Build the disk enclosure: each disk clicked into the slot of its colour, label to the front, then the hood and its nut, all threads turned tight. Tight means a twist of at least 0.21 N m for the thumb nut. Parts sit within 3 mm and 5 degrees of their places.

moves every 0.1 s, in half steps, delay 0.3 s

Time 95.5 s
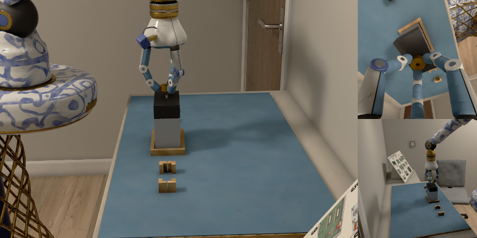C522 R492577493499600500445500584021t500482646i517509647m484509646e435470532

hold
hold
R500504500
R500508500500508500500
R499506499500548500500
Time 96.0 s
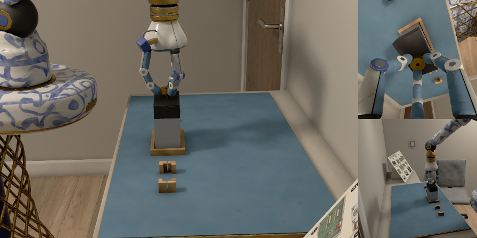C522 R492578493499600500445500584021t500482646i517509647m484509646e436470532

R499502499500590500500
R500502500500610500500
R500502500500612500500e514506520
R499502499501616501500i483493492m514493493
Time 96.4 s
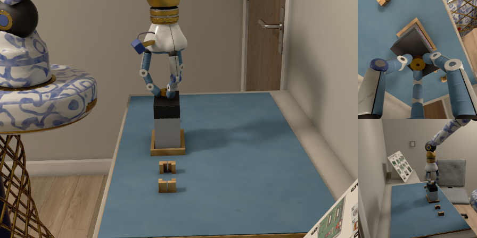C522 R492579493499600500467500594021t500482646i517509647m484510647e437471532

R500502500501614501500
R500502500500612500500
R500502500500614500500e515506524
R500502500500616500500
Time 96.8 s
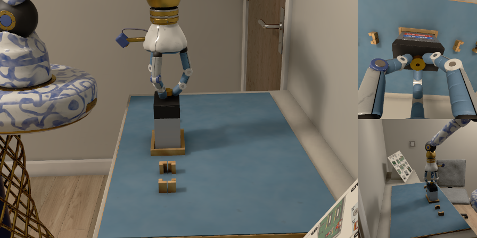C522 R492579493499600500549500587021t500482646i517509647m485510647e439472536

R500502500500614500500
R500502500500614500500e516512526
R500502500501614501500
R500502500501614501500
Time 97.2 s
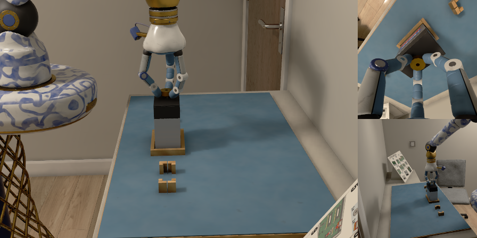C522 R492579493500600500598500520021t500482646i517509647m485510647e442473540

R500502500500614500500e522514532
R500502500500614500500
R501502499500614500500
R500502497500614500500e528524535
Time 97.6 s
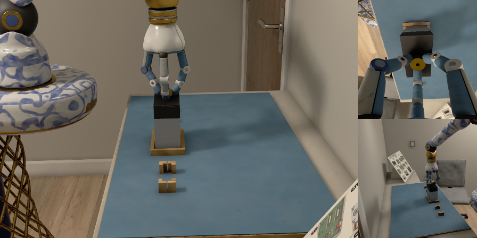C522 R491579493500600501579500439021t500482646i517509647m485510646e445475546

R500504497500614500500
R500504497501614501500
R500502497501614501500e530534535
R500504497500614500500
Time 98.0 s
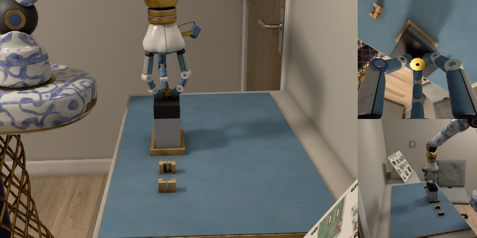C522 R492579494501600500506500400021t500481646i517509647m485509646e450479553

R500504497500614500500
R500504497501614501500e529542530
R500504497500614503500
R500504497499614501500
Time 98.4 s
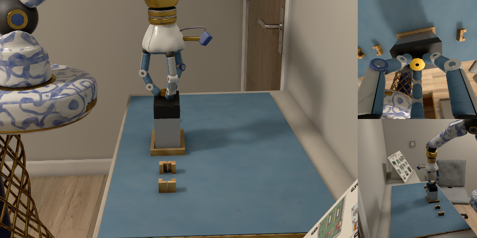C522 R492579494501600500421501438021t500481646i516509647m484509646e457487562

R499504496500614500500e529544522
R499504496501616501500
R499504496501614501500
R499504496500614500500e524546513
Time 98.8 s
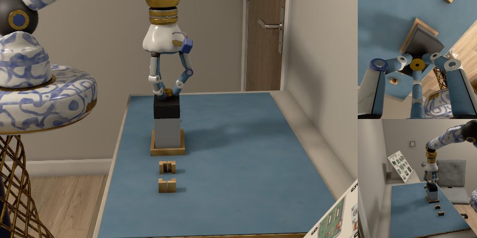C522 R492579494500600499400500509021t500481646i516509647m484509647e461494567

R499504496500606500500
R499504496501568501500
hold
hold
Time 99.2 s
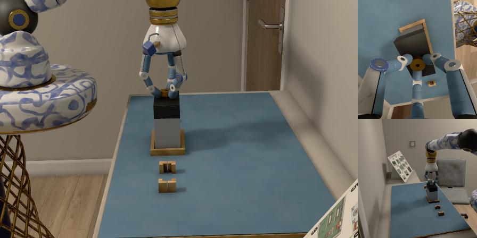C522 R492579494500600499440500580021t500482646i515510647m483509647e467503570

hold
Rt500504498i492495496m508496497
Rt500501500i499500500m501500500
Rt500499500i501500500m499500500
Rt500498500i501501500m499501500
Rt500497500i502501500m499501500
Rt500497500i502501500m499501500
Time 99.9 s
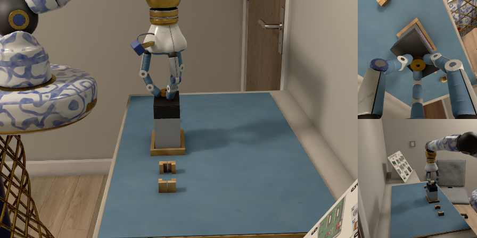C522 R492579494500600500458500591022t500482646i516511647m483510647e468506571

Rt500495500i505502500m496502499
Rm496503499
Rt500497500m497502499
Ri502500500m499501500
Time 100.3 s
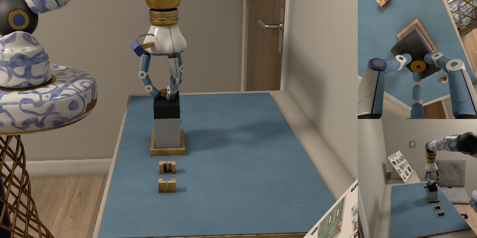C522 R492579493499600500457500590028t500479646i518512647m480511647e468506571

R499500501500476500500m501500500
R498500504499430499500
R498498504499398499500e482468495
R499498501500388500500
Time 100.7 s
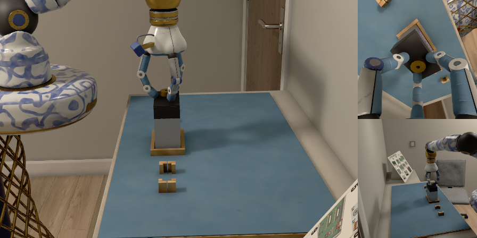C522 R492579493499600500457500590036t500475646i522514647m477514646e468506571

R500500500500386500500
R500498500499386499500
R500498500499386499500e476460481
R500498500499386499500
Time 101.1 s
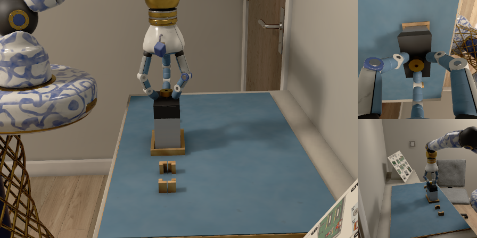C522 R492579494500600500411500545035t500475646i522513647m478514646e465499569

R500500500500386500500
R500498500500386500500
R501498501499386499500e474468473
R500498500499386499500
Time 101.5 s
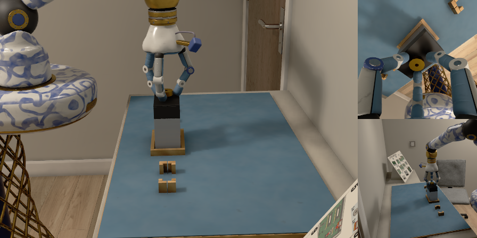C522 R492579494500600499412500452035t500475646i522513647m478514646e458488563

R500498500500386500500
R500498500500388500500
R500498500500388500500e475476468
R500498500500388500500
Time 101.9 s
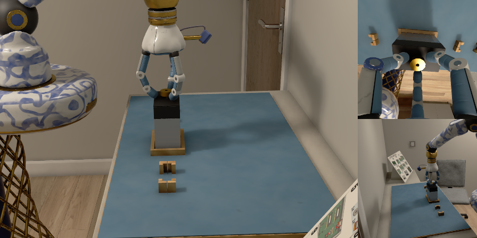C522 R492579494501600500479500402035t500475646i522513647m478514646e452481556

R500498500500388500500
R500498500500388500500e481484471
R500498500499386499500
R501500501500386500500
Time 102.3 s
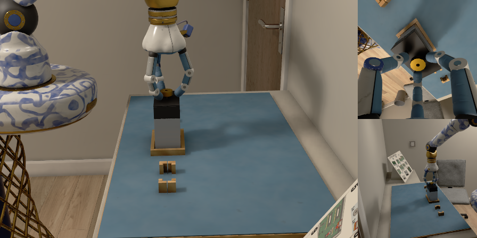C522 R492579494500600500551500414035t500475646i522513647m478514646e448477550

R500498500500388500500
R500498500500386500500e486492477
R499498501500386500500
R500500500500386500500
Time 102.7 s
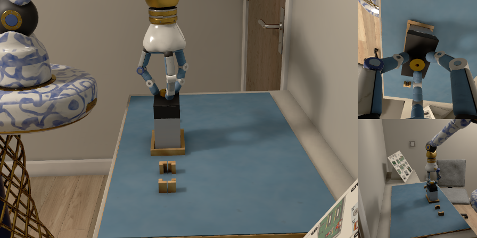C522 R492579494500600500598500482035t500475646i522513647m478514646e444473544

R500500500500386500500
R500498500500388500500e489496486
R500498500499388499500
R500498500499386499500
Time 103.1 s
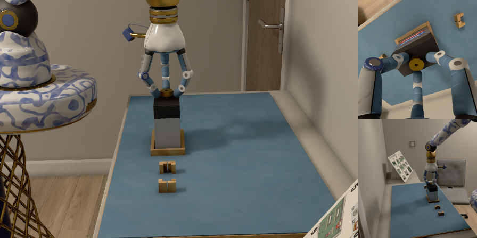C522 R492579494499600500578500563035t500475646i522513647m478514646e440472538

R500498500500386500500
R500500500500386500500
R500500500500412500500t500504500i495497499m504497500
R500500500500458500500
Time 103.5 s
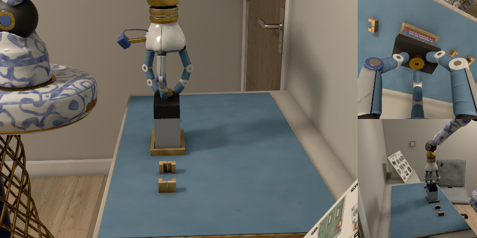C522 R492579494499600500504501600035t500475646i522513647m478514646e438471535

R500500500i495497500m504497500
Rt500504500i496498500m504497500
Ri496498500m504498500
Rt500499500i500499500m504498500
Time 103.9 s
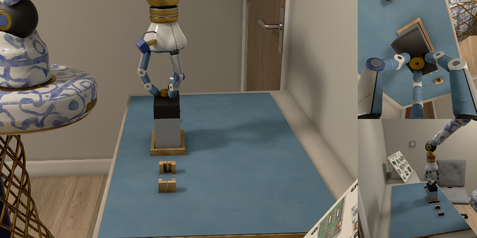C522 R492579494499600499445500584029t500478646i519511646m480512646e436470532

Rt500502499i497498498m503498498
Rt500506497i491495495m508495495
Rt500511496i486492493m512493493
R500498500m512493493
R500498500500526500500t500510496m512493494
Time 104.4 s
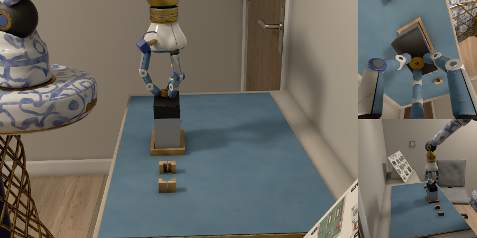C522 R492579494499600500445500584023t500479646i517510646m484509646e436470532

R500498500500570500500e510502516
R500498500500602500500
R500500500500614500500m511492494
R497500500501614501500
R497498500501614501500
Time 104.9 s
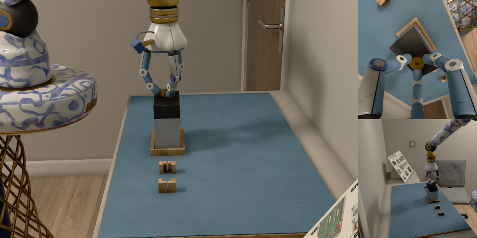C522 R492579494499600500467500594021t500480646i516509646m485509646e437471533

R500500500500614500500e514506523
R499500501500614500500
R497500500501614501500
R497500500503612500500e514508523
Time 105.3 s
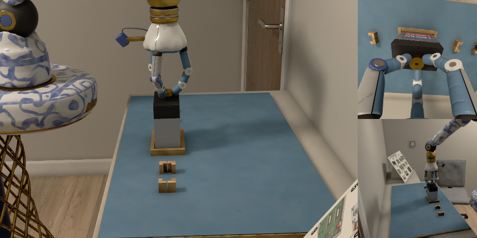C522 R492579494499600500549500587021t500480646i515510646m484509646e439471536

R499500501500614500500
R499500501500616500500i489491494
R499500501501614501500
R497500503501614501500e521514530
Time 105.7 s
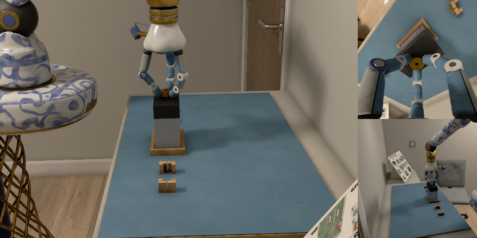C522 R492579494500600501600500509021t500480646i515510646m484509646e443473543

R497500503500612500500
R497502503500614500500
R499502501501614501500e525522534
R499500501501614501500
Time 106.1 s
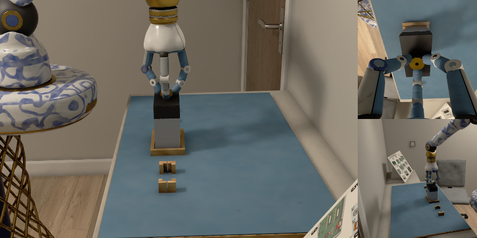C522 R492579493500600501579500439021t500481646i515510646m484509646e446475547

R499502501500614500500
R499502501500616500500e529530536
R500502500501614501500
R501502501501614501500
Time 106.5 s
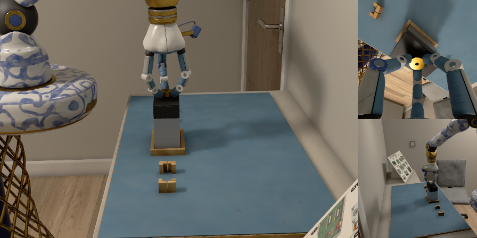C522 R492579494500600500506500400021t500481646i516510646m484510646e450479554

R500502500500614500500e530540535
R501502499500612500500
R501502499500614500500
R501502499501614501500
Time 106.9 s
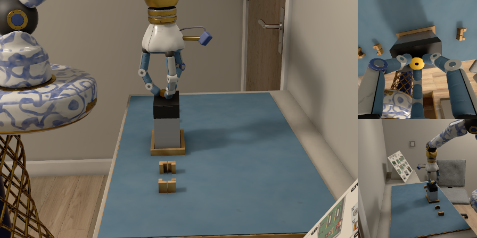C522 R491579494500600500428500431021t500481646i516509646m484509646e456486561

R501502499501614501500e529548522
R500502497500614503500
R500502497499612501500
R499502496500612500500m511491494
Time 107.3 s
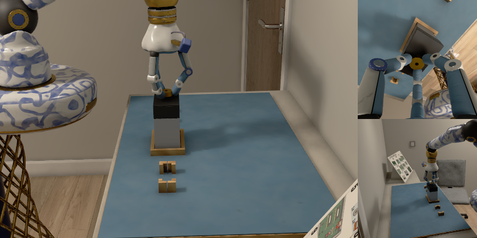C522 R492579494500600500400500509021t500480646i515509646m484509646e462494567

R499502496500590500500e518534505
R499502496501544501500
R499502496i489490494
R499502496500500500500
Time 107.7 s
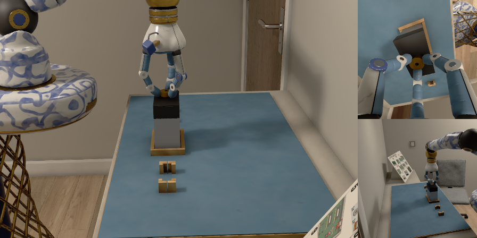C522 R492579494500600499448500585021t500481646i515510646m484509646e468505572

R499502496
Rt500505498i494495497m506495497
Rt500501500i499500500m500500501
Rt500499500i501500500m499500500
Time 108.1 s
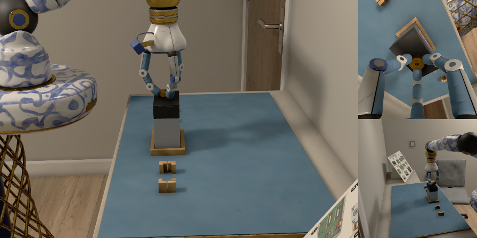C522 R492579494499600500458500591021t500481646i515510646m484509646e468506572

Rt500498500i501500500m499501500
Rt500497500i502500500m499500499
Rt500497500i502501500m498501500
Rt500497500i504502499m497501499
Ri503501500
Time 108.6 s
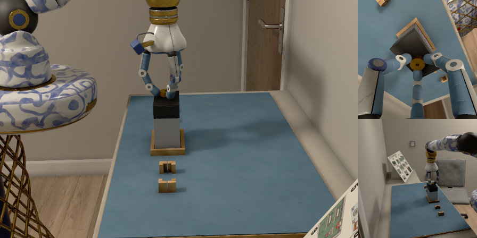C522 R492579494499600500458500591026t500479646i517511647m482511647e468506572

Ri502501500
Ri502501500
R500500500500474500500t500499500m499501501
R499500499500430500500
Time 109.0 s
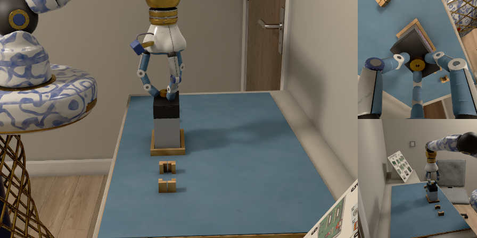C522 R492579494499600500458500591032t500476646i520512646m479512646e468506571

R500498500500398500500i501500500e482466490
R500498500500386500500
R500500500499388499500
R500500500499386499500e476460484
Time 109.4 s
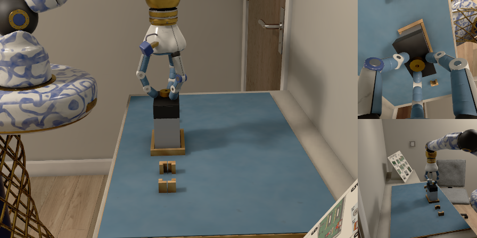C522 R492579494499600500429500571035t500475646i522513646m478513647e467503570

R499498501500386500500t500499500
R501498501500386500500
R500498500499386499500e474462475
R500498500499386499500
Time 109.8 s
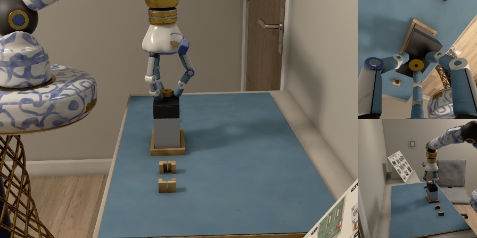C522 R492579494500600499400500493035t500475646i522513646m478513647e462495567

R500500500500388500500
R500498500500386500500
R500498500500386500500e474470470
R500498500500386500500
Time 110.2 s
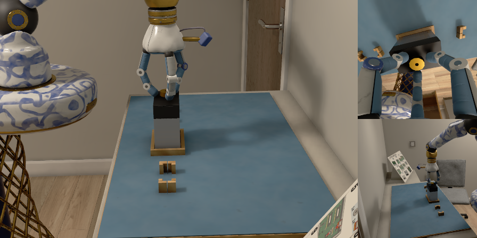C522 R492579494501600499440500420036t500474646i522513646m478513647e456486562

R500498500500388500500
R500498500501386499500
R500498500501386499500e479482470
R500500500499386499500
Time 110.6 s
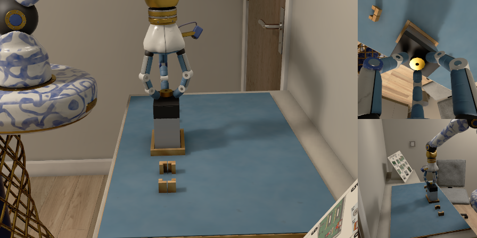C522 R492579494500600500521500402036t500474646i522513646m478513647e451479554

R501500501499388499500
R500498500500388500500
R500498500500386500500
R500500500500386500500e486494480
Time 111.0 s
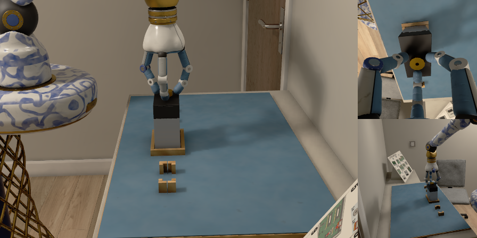C522 R492579494500600501592500461036t500474646i522513646m478513647e444474545

R500500500499388499500
R500500500499388499500
R500498500500386500500
R500498500500386500500
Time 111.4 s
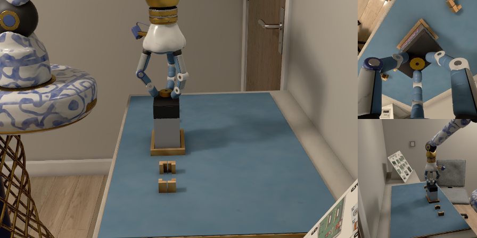C522 R492579494500600501594500535036t500474646i522513646m478513647e442473541

R500498500499388499500e490494487
R499498501499386499500
R500500503500388500500
R500500500500386500500
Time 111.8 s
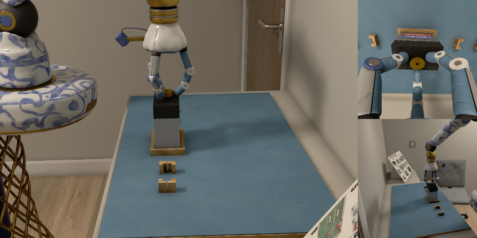C522 R492579493499600501535500594036t500474646i522513646m478513647e439471536

R500500500499412499500t500504500i496498500m505497500
R500500500499458499500
Rt500504500i496498500
Rt500504500i496497500m505497499
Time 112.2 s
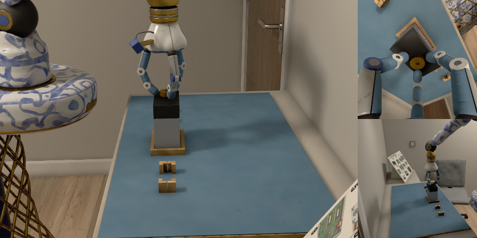C522 R492579494499600500449500586034t500475646i522513646m479513647e436470532

Rt500504500i499499500m505497500
R500498500500500500500t500504501i501500500m502499500
Rt500501500i497498499m502498499
Rt500504498i491495496m507495496
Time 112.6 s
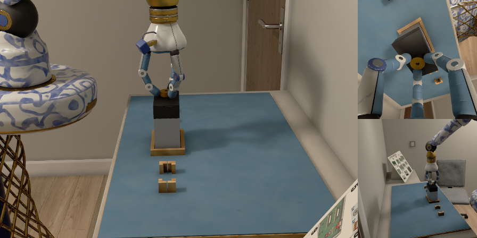C522 R492579494500600500445500584025t500479646i518511647m483510647e436470532

Rt500507496i488493494m511494494
Ri490494495
R500500500500526500500
R499500499500572500500m510494495
R499500499501602501500i490494496
R499500499501612501500t500508497i488494495m511492494e515506522
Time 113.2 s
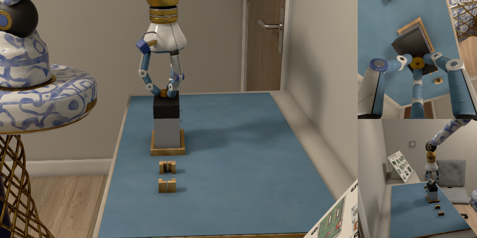C522 R492579494500600500447500585022t500481646i517510646m485510646e436470532

R499500499501614501500t500509496i487493494m512491493
R500500500501612501500m513491493
R499500499500614500500
R497500500500614500500
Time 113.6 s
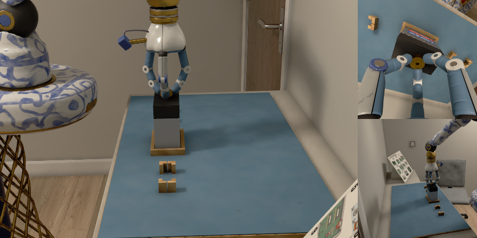C522 R492579494499600500520500598022t500481646i517510646m485510646e438471535

R499500501501614501500e516508526
R499500501501612501500
R499500501500612500500
R499500501500614500500
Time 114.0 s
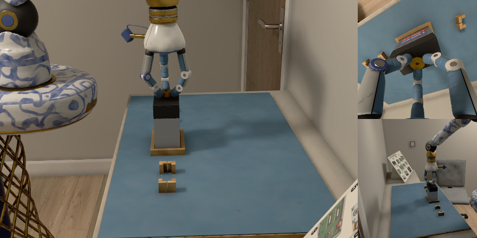C522 R492579493500600501592500539021t500481646i517510646m485510646e441472540

R499500501501612501500e519512529
R499500501501612501500
R499500501500614500500
R500502500500614500500e523518533
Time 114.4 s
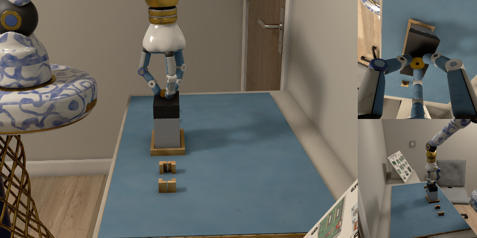C522 R492579493500600500594500467021t500481646i517510646m485510646e443474544

R500502500501616501500
R500502500501612501500i487494494m512490493
R500502500500612500500e526528536
R500502500500614500500
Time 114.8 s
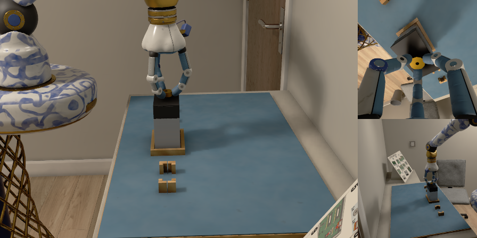C522 R491579493501600500536500407021t500481646i517509646m485510646e448477551

R500502500500616500500
R500502500500614500500e530538535
R501502499500614500500
R501502499501614501500
